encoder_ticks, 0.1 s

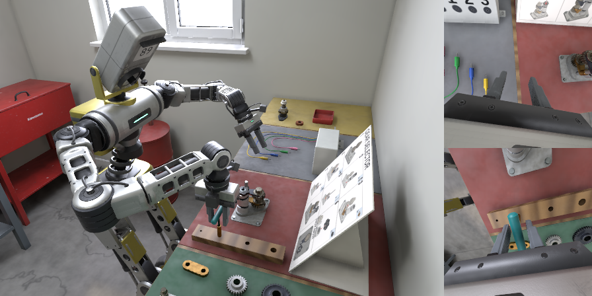R joints 86 38 -82 97 -92 96 -35, 463 -158 88, -1 0 -100, 100 5 -1, 32. L joints 57 66 -52 126 -118 79 42, 458 243 105, 53 -12 -84, -22 -98 1, 46. Torso joints 410. Camera 744 -725 680, -36 79 -50, 91 40 -3
3030,2483,1115,3148,1001,3143,1654,32,2694,2795,1458,3482,702,2944,2530,46,410

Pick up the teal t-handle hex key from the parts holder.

3010,2484,1108,3149,984,3126,1652,32,2689,2796,1455,3482,696,2939,2531,46,413
